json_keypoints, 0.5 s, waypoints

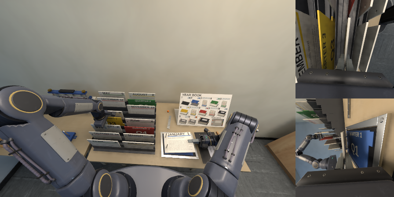R 369 -291 849, 0 98 -22, 0 -22 -98, 5. L 400 320 956, 0 0 -100, -100 0 0, 5. Base. Camera 55 4 1594, 71 4 -70, 5 -100 0
{"right": {"points": [368.7, -408.2, 875.6, 368.9, -288.5, 861.0, 368.9, -294.0, 837.0]}, "left": {"points": [400.4, 320.4, 1075.7, 387.7, 320.3, 955.7, 412.3, 320.3, 955.7]}, "base": [0.0, 0.0, 0.000]}

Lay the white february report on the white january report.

{"right": {"points": [368.5, -408.5, 875.6, 369.0, -283.8, 883.6, 369.1, -299.0, 815.4]}, "left": {"points": [400.3, 320.5, 1075.9, 390.2, 320.4, 955.9, 410.2, 320.3, 955.9]}, "base": [0.3, 0.0, 0.000]}
